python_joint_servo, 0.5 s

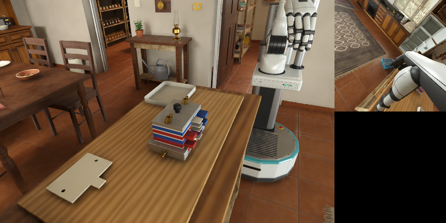R joints -2 -17 107 -4 65 -40, 524 75 318, 0 0 -100, 94 34 0, 136, tips 21 -16 175, 30 148 177, 6 149 178, -18 150 173, -40 147 146. Torso joints 461. Base. Camera 1622 -8 566, -76 -40 -52, -44 90 -5
arm.servo_j([-0.030, -0.288, 1.862, -0.077, 1.128, -0.696])
arm.gripper.move(0.136)
arm.move_thumb(0.021, -0.016, 0.175)
arm.move_index(0.030, 0.148, 0.177)
arm.move_middle(0.006, 0.149, 0.178)
arm.move_ring(-0.018, 0.150, 0.173)
arm.move_little(-0.040, 0.147, 0.146)
torso.move(0.461)
base.move(0.000, 0.000, 0.000)

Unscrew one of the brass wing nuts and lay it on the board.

arm.servo_j([-0.031, -0.288, 1.862, -0.078, 1.129, -0.695])
arm.move_thumb(0.021, -0.015, 0.175)
base.move(0.009, 0.080, -0.175)
